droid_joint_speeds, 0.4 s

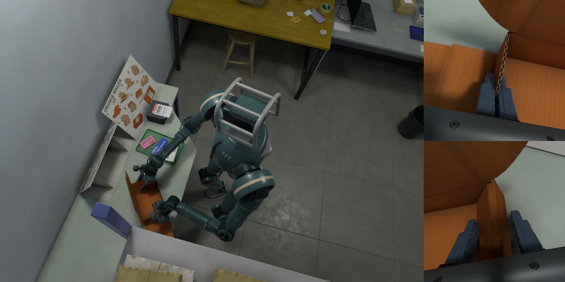R joints 17 15 -34 93 10 -64 33, 526 -101 36, 59 16 -79, 10 -99 -13, 46. L joints 24 19 -52 91 0 -68 55, 518 100 19, 62 1 -79, 2 -100 0, 3. Torso joints 461. Base. Camera 408 484 1671, -20 -39 -90, -94 35 5

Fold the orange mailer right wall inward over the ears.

[-0.05, -0.12, -0.08, -0.03, -0.68, -0.23, 0.30, 0.72, 0.00, 0.00, 0.00, 0.00, 0.00, 0.00, 0.00, 1.00, 0.000, 0.000, 0.000, 0.000]
